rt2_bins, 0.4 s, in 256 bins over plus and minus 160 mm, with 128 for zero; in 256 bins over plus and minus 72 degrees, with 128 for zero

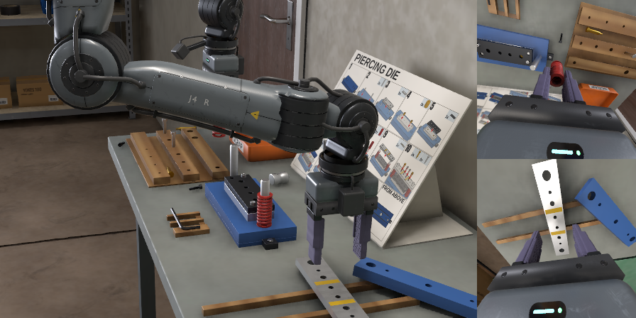R 374 -344 95, 1 0 -100, 100 -4 1, 61. L 329 147 171, -1 0 -100, 0 100 0, 27. Base. Camera -58 -1219 605, 28 89 -35, 96 -29 1

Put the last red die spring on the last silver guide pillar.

0 128 128 128 128 128 128 90 138 90 136 128 128 128 255 128 128 128
